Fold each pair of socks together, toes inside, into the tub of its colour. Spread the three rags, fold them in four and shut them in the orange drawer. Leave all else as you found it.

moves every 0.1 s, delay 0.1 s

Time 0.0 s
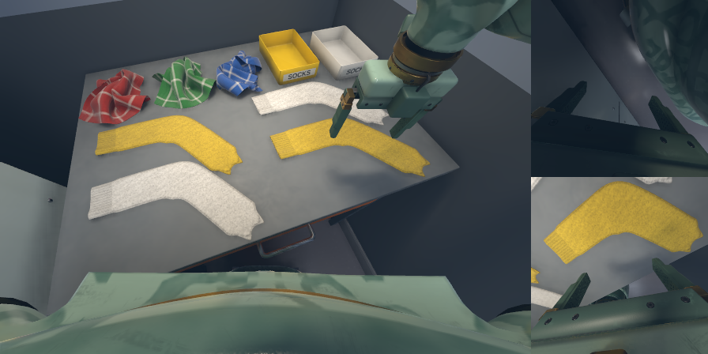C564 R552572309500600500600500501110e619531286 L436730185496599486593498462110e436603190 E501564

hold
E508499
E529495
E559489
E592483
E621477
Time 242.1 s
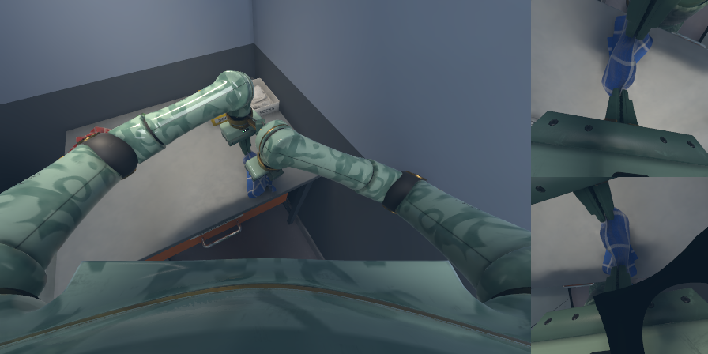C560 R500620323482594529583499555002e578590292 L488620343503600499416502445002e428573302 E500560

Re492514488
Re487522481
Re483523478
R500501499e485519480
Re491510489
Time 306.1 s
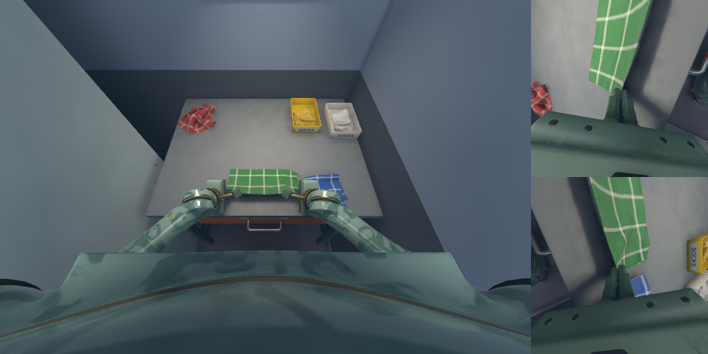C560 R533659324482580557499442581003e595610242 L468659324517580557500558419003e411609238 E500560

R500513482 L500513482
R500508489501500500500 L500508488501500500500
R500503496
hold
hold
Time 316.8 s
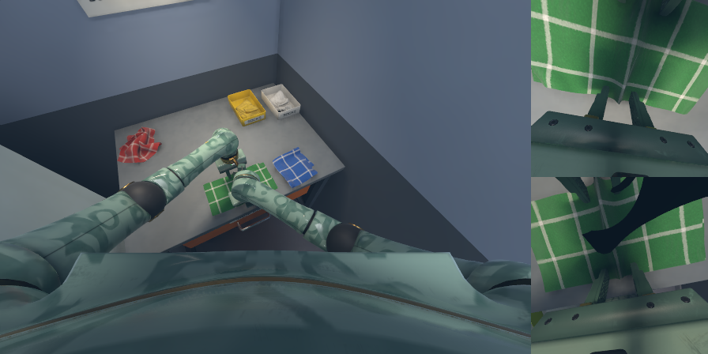C560 R483667321488597523589500545038e550608268 L470668349500600501410500456036e435595288 E500560

hold
R501503500500501500490 L498504499499500500490
R501503500500501499490 L498504499499500500490
R501502500500500499503
hold
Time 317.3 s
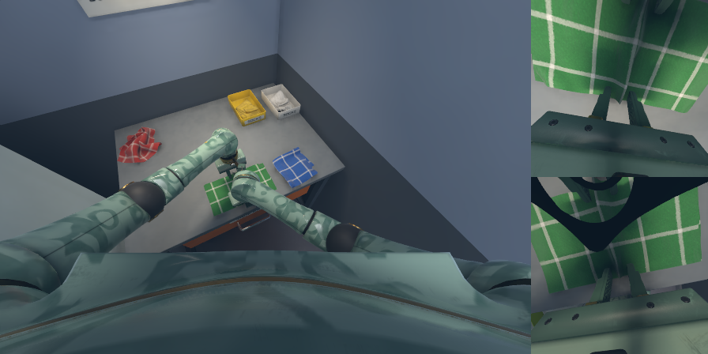C560 R483667321488597523590500544031e550608268 L470668349500600500410501456029e435595288 E500560

hold
R501503500500500499490 L499504498500499501490
R500503500500500499490 L499504498500499501490
L498504498499500500490
hold
hold
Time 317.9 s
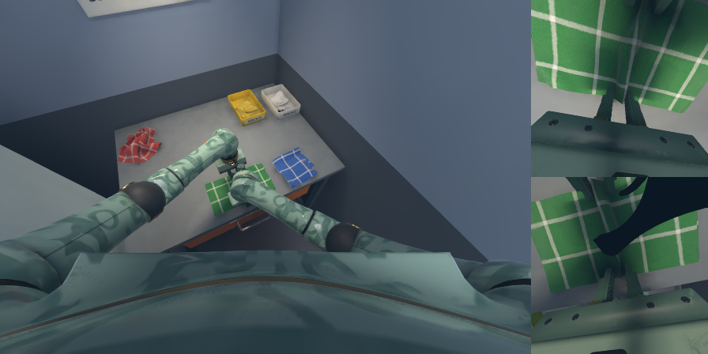C560 R482667321488597523590500545021e550608268 L470668348500600500410500456020e435595287 E500560

hold
R501503500500500500492 L498504499500500500493
hold
hold
hold
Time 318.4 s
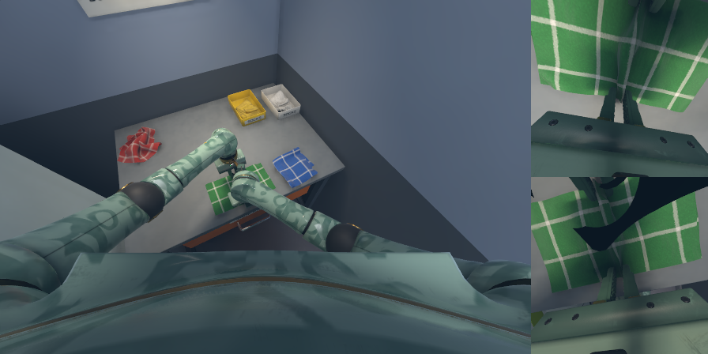C560 R482667321488596523589501545013e550608268 L470668348501600500410501456014e434595287 E500560

R501503500500501499495 L498504499500500501493
L498504498500500501493
L498504498499500501503
R501502500500500500497 L498504498499500500497
L498503499500500500497
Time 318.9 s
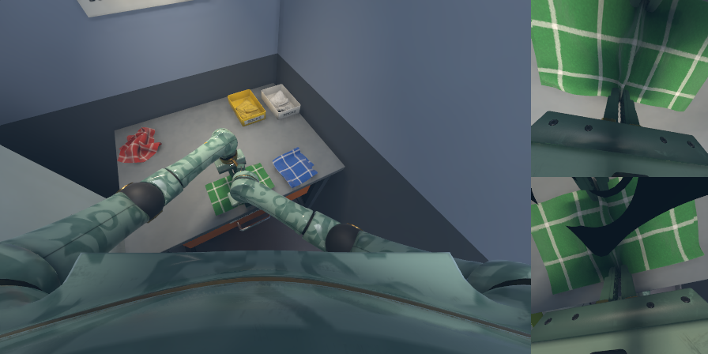C560 R482667320488596524590500544007e549608268 L470668348500600500410500456007e434595287 E500560

hold
hold
hold
R500502500499500499490
hold
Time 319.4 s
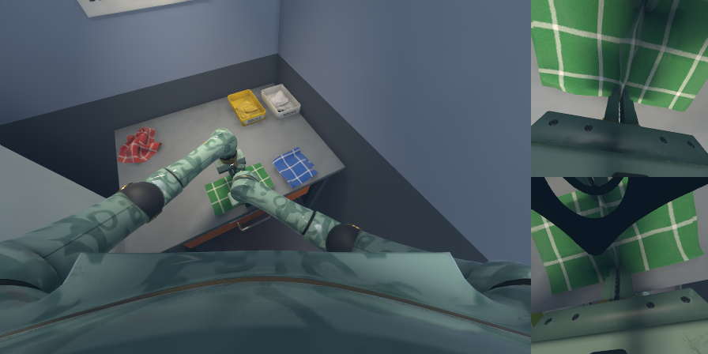C560 R482667320488596524590500544003e550608268 L470668348501600501410501456004e434596287 E500560

hold
R501491500501500500500 L499491499
R500480500 L499479499
R500472500501500501500 L500472500
R500473499e501500500 L501473500
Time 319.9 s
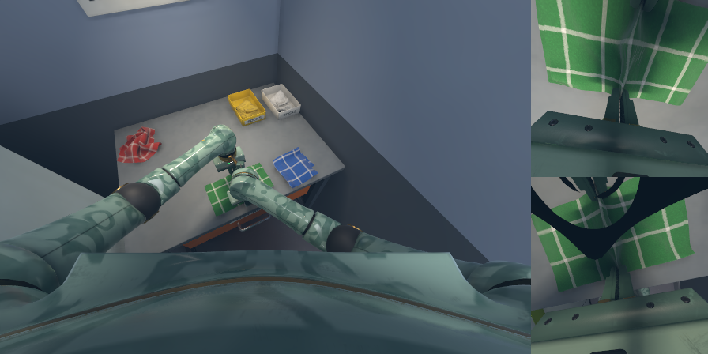C560 R482662320488596524590500544003e550608267 L469662348500600501410501456004e432595286 E500560

R500484500 L501483500
L500494500
R500500500
hold
R500497499501500500500 L501497500
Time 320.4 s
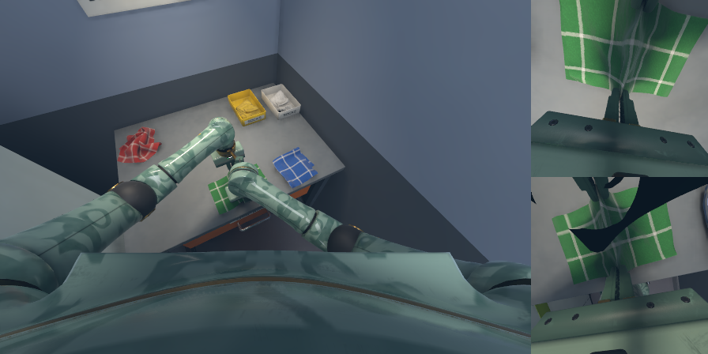C560 R482656320488596524590500544003e550608267 L470657348500600500410500456004e430594287 E500560

R500486500 L501486500
R501474500502500501500 L501474500
R501468500502500501500 L501468501
R503468501502500501500 L503467501
R506466504502500500500 L507466503500500498500
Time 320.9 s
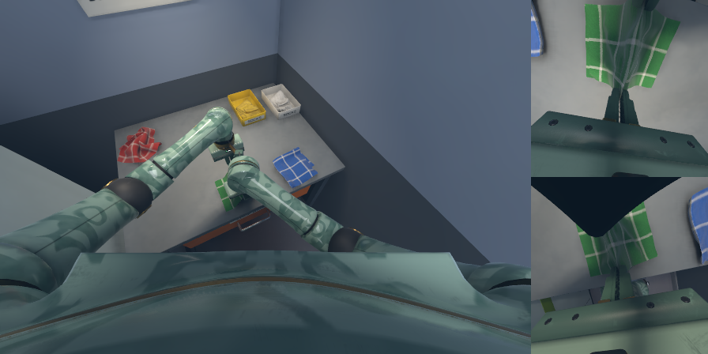C560 R483645320486595527590501545003e550609266 L470646348500600501410501456004e428593288 E500560

R510466506502500500500e498499501 L511466505502500495500
R516468508502501501500e502500502 L516468508503500493500
R521475509502501500500 L520475509503500493500
R525484511502500498500 L525484511503500493500
R528492513502500497500 L528492513504500492500
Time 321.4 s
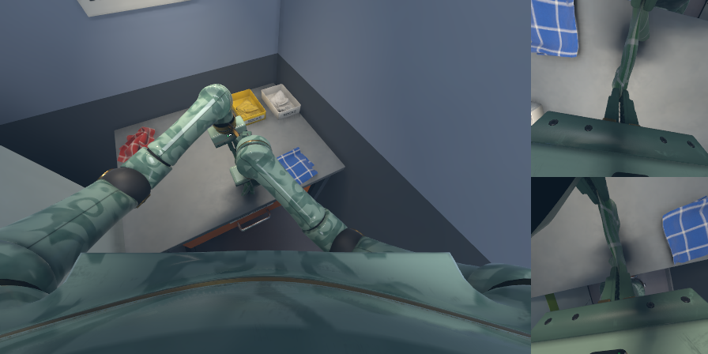C560 R491630324485594530590500544003e550609265 L478630352510599505411511456004e428589292 E500560

R532497515502500496500 L532496516504500491500
R536498517502500495500 L536498517504500491500
R541498520503500495500e526499509 L541498519505500491500
R541498520502500496500e528498509 L542498520505500492500
R527499512 L527499513504500495500
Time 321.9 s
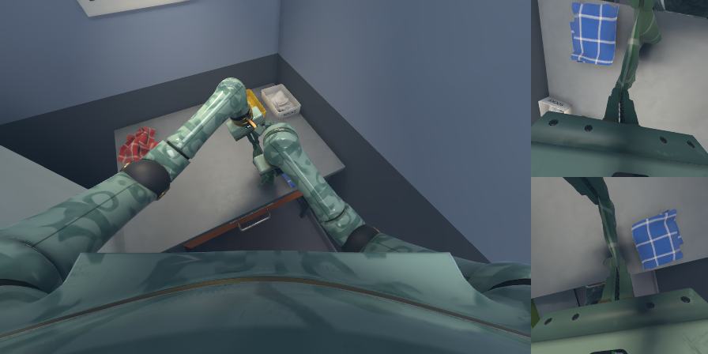C560 R509628334492594534589491544003e559609268 L496628361525596511414527458004e440587296 E500560

R510499504501500499500 L510499504
hold
hold
hold
L501500500
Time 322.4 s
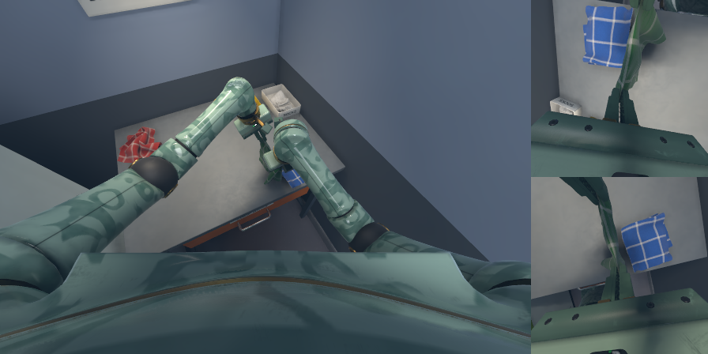C560 R514628336494593535589489544003e564609270 L501628363528595514415531458004e444585297 E500560

R500500499 L501500500
hold
hold
hold
hold
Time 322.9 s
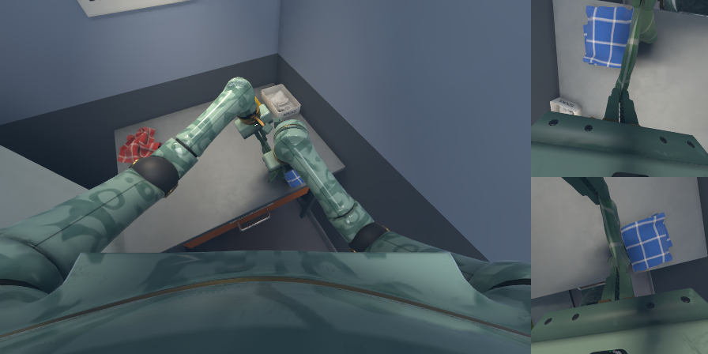C560 R514628336493593535589490544003e563609269 L501628363528595514415531458004e444585297 E500560

L500500500
hold
hold
hold
hold
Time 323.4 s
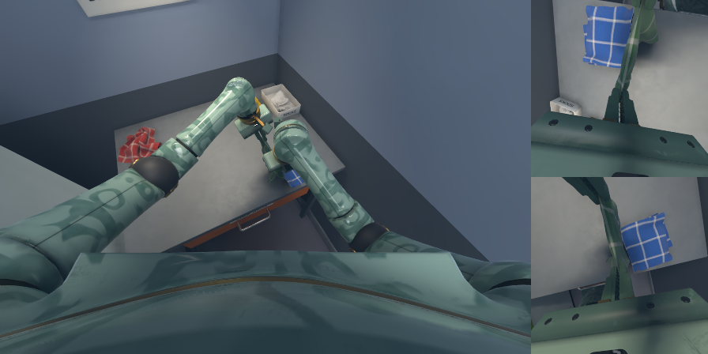C560 R514628336493593535589490544003e563609269 L501629364528595514415531458004e445585297 E500560

hold
hold
hold
hold
hold
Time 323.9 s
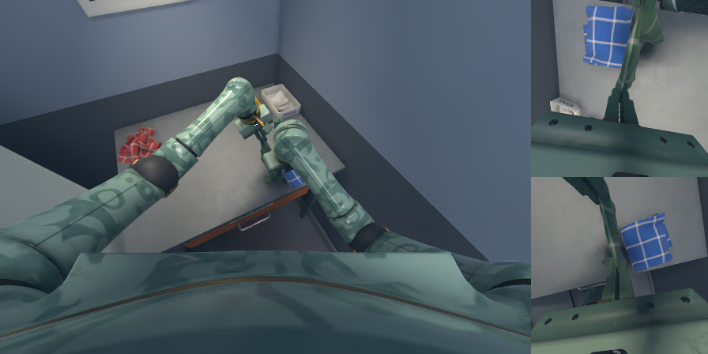C560 R514628336493593535589490544003e563609269 L501629364528595514415531458004e445585297 E500560

hold
hold
hold
hold
hold
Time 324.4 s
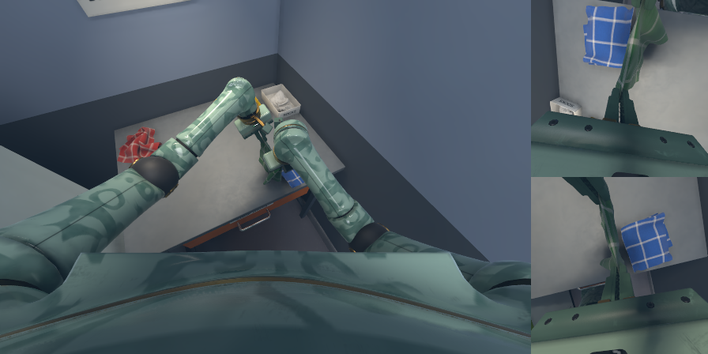C560 R514628336493593535589490544003e563609269 L501629364528595514415531458004e445585297 E500560

hold
hold
hold
hold
hold
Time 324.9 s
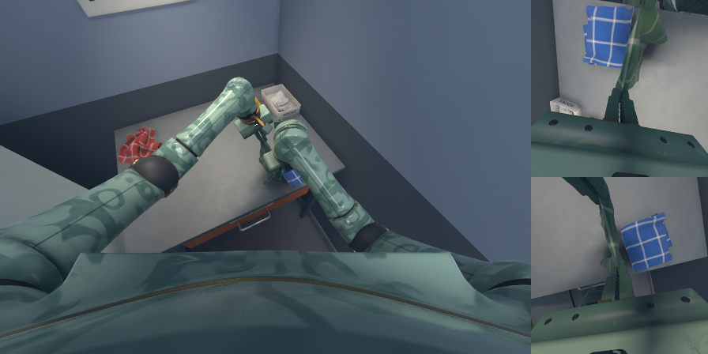C560 R514628336493593535589490544003e563609269 L501629364528595514415531458004e445585297 E500560

hold
hold
hold
hold
hold
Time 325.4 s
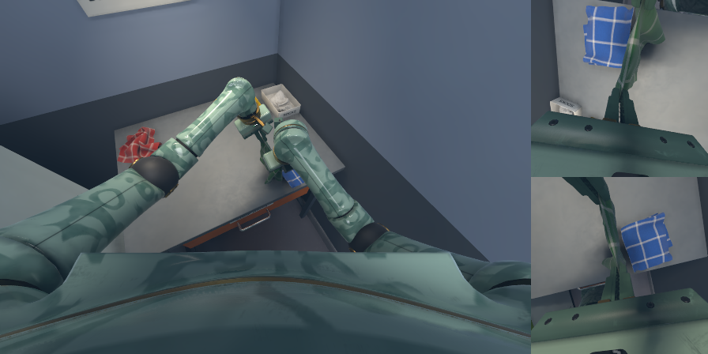C560 R514628336493593535589490544003e563609269 L501629364528595514415531458004e445585297 E500560

hold
hold
hold
hold
hold
